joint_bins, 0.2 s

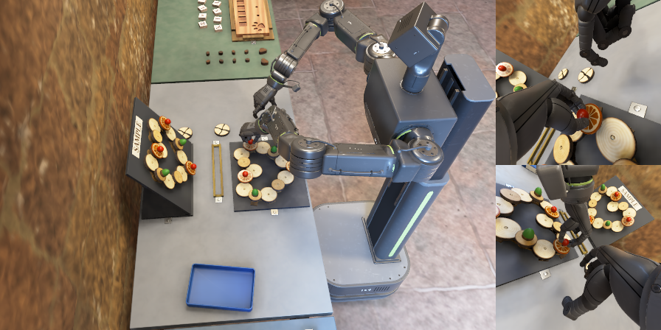R joints 82 77 -97 127 62 -46 30, 446 -238 103, 0 0 -100, 86 51 0, 41, tips 13 3 98, 13 76 99, 5 36 62, -8 34 56, -18 33 50. L joints 93 0 -115 88 54 -50 79, 506 -139 64, 0 0 -100, -87 49 0, 12, tips 13 -26 104, 20 -51 105, 5 -51 105, -8 -36 47, -18 -35 43. Torso joints 696. Base. Camera 598 868 1259, -5 -60 -80, -100 7 1

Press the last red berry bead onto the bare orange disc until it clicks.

128 128 128 128 128 128 128 132 128 128 128 128 128 128 128 128 128 128 128 128 128 128 128 128 128 128 128 127 128 128 1 128 128 128 128 128 128 128 128 128 128 128 128 128 128 128 128 128 128 128
